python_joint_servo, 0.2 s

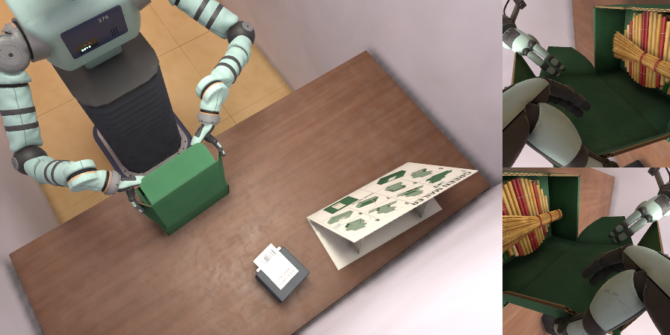R joints 45 32 -11 100 85 -85 -53, 600 -142 972, 74 5 -67, -10 99 -4, 57, tips 17 6 105, 18 76 105, 3 76 105. L joints 59 42 -39 103 73 -64 -32, 593 64 973, 74 0 -68, 4 100 4, 64, tips 11 1 104, 18 -75 106, 4 -76 105. Torso joints 226. Base. Camera 1007 -138 2051, -28 25 -93, 60 80 3
right.servo_j([0.791, 0.554, -0.187, 1.752, 1.475, -1.484, -0.927])
right.gripper.move(0.057)
right.move_thumb(0.017, 0.006, 0.105)
right.move_index(0.018, 0.076, 0.105)
right.move_middle(0.003, 0.076, 0.105)
left.servo_j([1.032, 0.739, -0.689, 1.796, 1.265, -1.111, -0.554])
left.gripper.move(0.064)
left.move_thumb(0.011, 0.001, 0.104)
left.move_index(0.018, -0.075, 0.106)
left.move_middle(0.004, -0.076, 0.105)
torso.move(0.226)
base.move(0.000, 0.000, 0.000)

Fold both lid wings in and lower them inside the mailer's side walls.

right.servo_j([0.774, 0.563, -0.173, 1.746, 1.572, -1.484, -0.993])
right.gripper.move(0.052)
right.move_thumb(0.018, 0.011, 0.105)
left.servo_j([1.011, 0.757, -0.678, 1.796, 1.353, -1.054, -0.666])
left.gripper.move(0.046)
left.move_thumb(0.015, -0.007, 0.105)
left.move_middle(0.004, -0.076, 0.106)
